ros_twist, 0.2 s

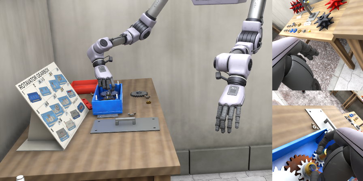R 431 -432 904, 0 0 -100, 50 86 0, 22, tips 16 21 108, 23 72 110, 5 44 74, -11 40 66, -27 38 60. L 596 243 917, 0 0 -100, -100 0 0, 96, tips 15 12 123, 26 -105 124, 5 -106 125, -16 -106 122, -40 -102 103. Base. Camera 1624 567 1369, -79 -54 -29, -55 83 -5

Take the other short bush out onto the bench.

right_twist: {linear: {x: 0.012, y: -0.016, z: -0.001}, angular: {x: 0.00, y: 0.00, z: 0.00}}
right_gripper: {position: 0.023}
right_thumb: {thumb_x: 0.000, thumb_y: 0.000, thumb_z: 0.000}
right_index: {index_x: 0.000, index_y: 0.000, index_z: 0.000}
right_middle: {middle_x: 0.000, middle_y: 0.000, middle_z: 0.000}
right_ring: {ring_x: 0.000, ring_y: 0.000, ring_z: 0.000}
right_little: {little_x: 0.000, little_y: 0.000, little_z: 0.000}
left_twist: {linear: {x: 0.000, y: 0.000, z: 0.000}, angular: {x: 0.00, y: 0.00, z: 0.00}}
left_gripper: {position: 0.096}
left_thumb: {thumb_x: 0.000, thumb_y: 0.000, thumb_z: 0.000}
left_index: {index_x: 0.000, index_y: 0.000, index_z: 0.000}
left_middle: {middle_x: 0.000, middle_y: 0.000, middle_z: 0.000}
left_ring: {ring_x: 0.000, ring_y: 0.000, ring_z: 0.000}
left_little: {little_x: 0.000, little_y: 0.000, little_z: 0.000}
cmd_vel: {linear: {x: 0.000, y: 0.000}, angular: {z: 0.00}}
